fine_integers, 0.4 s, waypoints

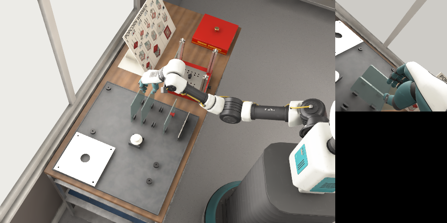R 687 -371 229, 2 0 -100, 97 -24 2, 22, tips 15 28 125, 21 65 125, 4 65 125, -13 66 122, -28 68 110. Base. Camera 667 549 1583, -5 -52 -86, -100 -4 8
68747,-37100,22924,24585,19270,242,2229,1450,2805,12453,2120,6547,12546,389,6521,12545,-1299,6569,12173,-2800,6774,10951,0,0,0

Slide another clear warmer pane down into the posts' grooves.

68473,-37165,16632,24685,19177,61,2226,1451,2839,12410,2067,6542,12550,391,6528,12542,-1299,6537,12168,-2798,6778,10949,-1,1,2
